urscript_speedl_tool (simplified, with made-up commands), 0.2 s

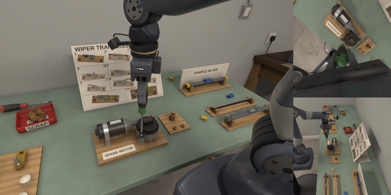R 0 259 394, 1 100 0, 11 0 99, 33. Base. Camera 1359, 2 56 83, 100 -4 0

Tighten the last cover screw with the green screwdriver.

speedl(in_tool([0.001, -0.003, -0.004, -0.04, -0.01, 0.27]), a=5)
rq_move(200)
set_base([0.000, 0.000, 0.00])
